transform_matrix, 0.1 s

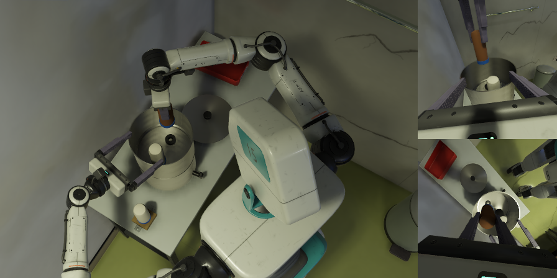R 496 -37 389, 1 0 -100, -80 59 0, 45. L 472 82 300, 8 -94 -32, -100 -9 0, 128. Base. Camera -65 289 1696, 28 -25 -93, -68 -73 -1
right matrix: -0.595 -0.804 0.005 0.496 -0.804 0.595 0.004 -0.037 -0.007 -0.002 -1.000 0.389; gripper: 0.045
left matrix: 0.025 -0.996 0.084 0.472 -0.324 -0.088 -0.942 0.082 0.946 -0.004 -0.325 0.300; gripper: 0.128
base: 0.000 0.000 0.000

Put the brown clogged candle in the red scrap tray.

right matrix: -0.719 -0.694 0.036 0.506 -0.694 0.719 0.012 -0.057 -0.034 -0.017 -0.999 0.418; gripper: 0.035
left matrix: 0.035 -0.996 0.081 0.471 -0.352 -0.088 -0.932 0.082 0.936 0.004 -0.353 0.315
